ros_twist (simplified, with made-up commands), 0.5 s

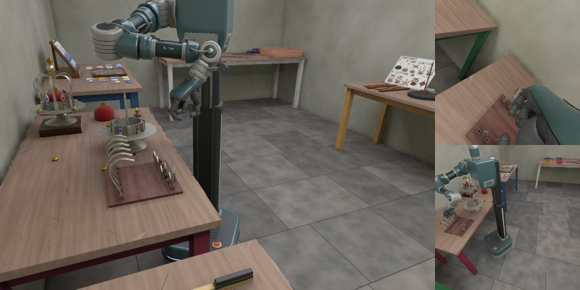R 414 50 1002, -2 1 -100, 75 -67 -2, 17, tips 17 24 107, 17 69 108, 6 43 74, -10 40 66, -21 39 59. Base. Camera 1264 329 1308, -90 -18 -40, -21 98 3

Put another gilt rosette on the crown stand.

twist: {linear: {x: 0.017, y: -0.056, z: -0.015}, angular: {x: 0.00, y: 0.00, z: 0.09}}
gripper: {position: 0.021}
thumb: {thumb_x: -0.001, thumb_y: -0.008, thumb_z: 0.001}
index: {index_x: -0.001, index_y: 0.007, index_z: 0.000}
middle: {middle_x: 0.000, middle_y: 0.000, middle_z: 0.000}
ring: {ring_x: 0.000, ring_y: 0.000, ring_z: 0.000}
little: {little_x: 0.000, little_y: 0.000, little_z: 0.000}
cmd_vel: {linear: {x: 0.001, y: 0.000}, angular: {z: 0.002}}
